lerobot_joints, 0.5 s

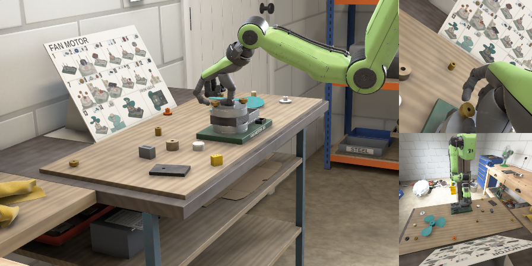R joints 15 12 100 -80 19, 559 -252 98, 0 0 -100, 95 -31 0, 11, tips 10 29 106, 26 66 108, 6 44 70, -10 42 62. Torso joints 790. Base. Camera 186 1241 491, 26 -92 -29, -96 -26 -4
{"j1.pos": 15.1, "j2.pos": 11.6, "j3.pos": 100.0, "j4.pos": -79.7, "j5.pos": 18.7, "grip.pos": 12, "thumb_x.pos": 10.1, "thumb_y.pos": 29.2, "thumb_z.pos": 105.7, "index_x.pos": 25.7, "index_y.pos": 66.4, "index_z.pos": 107.9, "middle_x.pos": 6.4, "middle_y.pos": 44.3, "middle_z.pos": 70.1, "ring_x.pos": -10.2, "ring_y.pos": 41.6, "ring_z.pos": 61.7, "t1.pos": 790.0, "forward.pos": 0.0, "left.pos": 0.0, "turn_left.pos": 0.0}

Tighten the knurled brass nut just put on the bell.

{"j1.pos": 15.2, "j2.pos": 11.6, "j3.pos": 99.7, "j4.pos": -79.7, "j5.pos": 18.7, "grip.pos": 0, "thumb_x.pos": 11.1, "thumb_y.pos": 40.0, "thumb_z.pos": 104.6, "index_x.pos": 24.4, "index_y.pos": 54.2, "index_z.pos": 105.0, "middle_x.pos": 6.4, "middle_y.pos": 44.3, "middle_z.pos": 69.3, "ring_x.pos": -10.2, "ring_y.pos": 41.6, "ring_z.pos": 61.8, "t1.pos": 790.0, "forward.pos": 0.0, "left.pos": 0.0, "turn_left.pos": 0.0}
